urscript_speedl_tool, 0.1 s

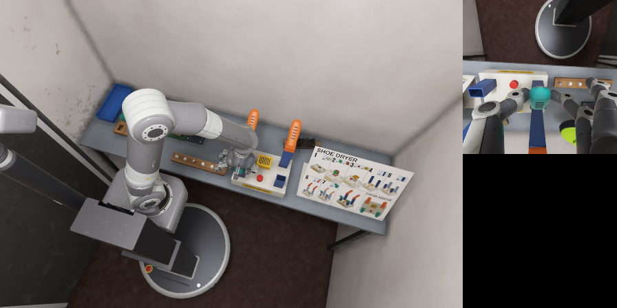R 26 1125 481, -4 100 2, -96 -5 29, 35, tips 0 -30 175, 30 95 176, 0 28 177, -30 94 176. Base. Camera 1368, -1 90 44, 100 1 0

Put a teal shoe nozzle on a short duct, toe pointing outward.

speedl(in_tool([-0.001, 0.005, 0.042, -0.01, -0.08, 0.00]), a=5)
rq_move(222)
set_thumb([0.000, 0.000, 0.000])
set_index([0.000, 0.000, 0.000])
set_middle([0.000, 0.000, 0.000])
set_ring([0.000, 0.000, 0.000])
set_base([0.000, 0.000, 0.00])
